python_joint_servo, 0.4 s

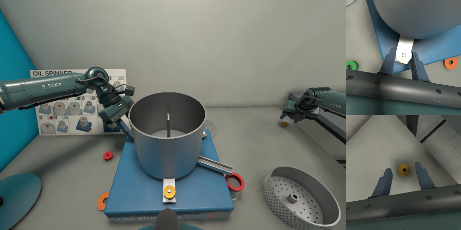R joints 88 50 -115 39 -82 45 23, 629 -594 50, 43 -25 -87, -50 -86 0, 47. L joints 96 39 -102 84 -55 75 -78, 484 126 131, -22 -45 -87, -90 44 0, 31. Torso joints 269. Base. Head -2 38. Camera 116 -3 490, 79 -3 -62, -3 -100 0
right.servo_j([1.543, 0.871, -2.001, 0.678, -1.423, 0.788, 0.394])
right.gripper.move(0.047)
left.servo_j([1.677, 0.689, -1.773, 1.467, -0.961, 1.309, -1.367])
left.gripper.move(0.031)
torso.move(0.269)
base.move(0.000, 0.000, 0.000)
head.move(-0.034, 0.665)

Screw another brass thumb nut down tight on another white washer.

left.gripper.move(0.000)
head.move(-0.033, 0.665)
